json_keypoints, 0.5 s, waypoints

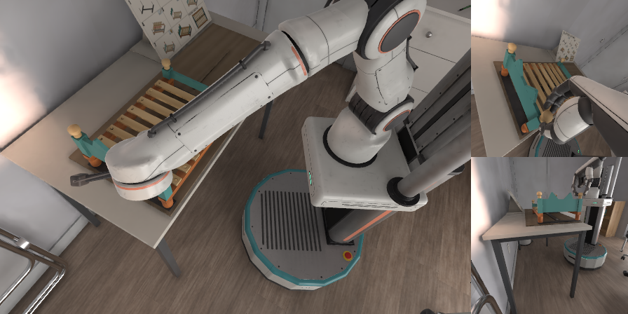R 618 164 987, -1 1 -100, 13 -99 -1, 35, tips 22 38 177, 34 94 178, 8 95 178, -14 57 88, -31 57 77. Base. Camera 460 499 1617, -5 -54 -84, -100 -2 8
{"arm": {"points": [618.7, 162.6, 1106.5, 614.3, 191.4, 986.9, 621.6, 136.9, 986.2], "thumb": [21.8, 38.2, 176.9], "index": [33.7, 94.2, 178.1], "middle": [8.5, 94.6, 178.4], "ring": [-14.1, 57.2, 88.5], "little": [-31.0, 57.1, 77.5]}, "base": [0.0, 0.0, 0.000]}

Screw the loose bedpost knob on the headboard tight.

{"arm": {"points": [617.0, 164.0, 1106.9, 597.4, 174.1, 987.0, 636.7, 155.4, 986.9], "thumb": [20.8, 44.6, 176.9], "index": [33.7, 89.1, 178.1], "middle": [8.4, 88.6, 178.4], "ring": [-14.0, 57.3, 93.0], "little": [-30.1, 55.6, 84.7]}, "base": [-0.1, -0.1, 0.000]}
